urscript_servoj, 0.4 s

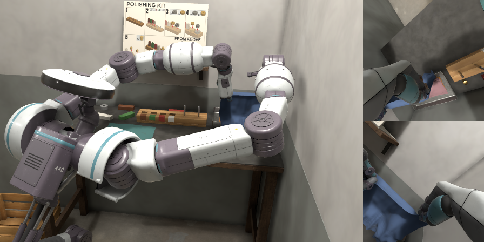R joints -18 121 75 80 98 -47 -9, 956 -423 1032, 37 -5 -93, 84 45 31, 0, tips 20 50 154, 30 61 154, 6 61 155. L joints 153 -6 -88 63 87 -87 -81, 872 -248 1003, 81 25 -52, 38 44 81, 0, tips 18 -54 152, 33 -62 155, 6 -62 154. Torso joints 166. Base. Camera -586 -866 1582, 78 46 -43, 52 -85 3
servoj([-0.3190, 2.1143, 1.3176, 1.3961, 1.7133, -0.8288, -0.1492]) # right
rq_move(255) # right
set_thumb([0.020, 0.050, 0.154]) # right
set_index([0.030, 0.061, 0.154]) # right
set_middle([0.006, 0.061, 0.155]) # right
servoj([2.6767, -0.1021, -1.5441, 1.0980, 1.5223, -1.5127, -1.4100]) # left
rq_move(255) # left
set_thumb([0.018, -0.054, 0.152]) # left
set_index([0.033, -0.062, 0.155]) # left
set_middle([0.006, -0.062, 0.154]) # left
set_torso([0.166])
set_base([0.000, 0.000, 0.0000])

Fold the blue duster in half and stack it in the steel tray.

servoj([-0.3552, 2.1437, 1.3194, 1.3633, 1.7180, -0.7579, -0.1597]) # right
set_thumb([0.024, 0.073, 0.145]) # right
set_index([0.029, 0.046, 0.148]) # right
set_middle([0.007, 0.054, 0.151]) # right
servoj([2.6755, -0.0950, -1.5942, 1.0910, 1.4853, -1.4739, -1.4189]) # left
set_thumb([0.024, -0.073, 0.145]) # left
set_index([0.029, -0.046, 0.148]) # left
set_middle([0.007, -0.057, 0.151]) # left
